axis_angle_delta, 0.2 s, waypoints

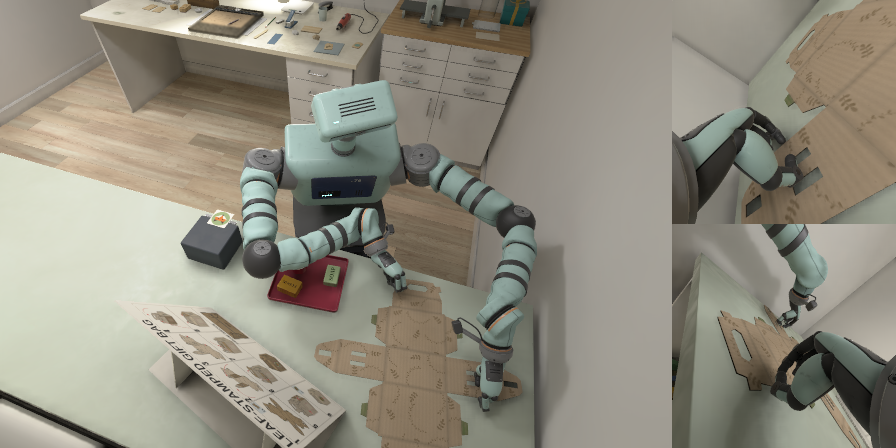R 454 120 16, 38 17 -91, 83 37 42, 0, tips 14 33 90, 17 42 91, 5 36 58. L 721 259 2, 2 4 -100, -99 16 -1, 11, tips 15 -22 91, 14 -55 92, 5 -38 53. Base. Camera 941 -102 872, -65 7 -76, 8 100 2

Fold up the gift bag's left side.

right position: 0.0 0.0 0.0; thumb: 0.0 0.2 -0.1; index: 0.0 -0.2 -0.1; middle: 0.0 0.0 0.0
left position: -3.3 0.6 0.0; rotation: -0.04 0.10 0.99 5.4; gripper: 0.0; thumb: 0.0 -0.8 -0.3; index: 0.1 0.7 -0.4; middle: 0.0 0.0 0.0
base: 0.0 0.0 0.0
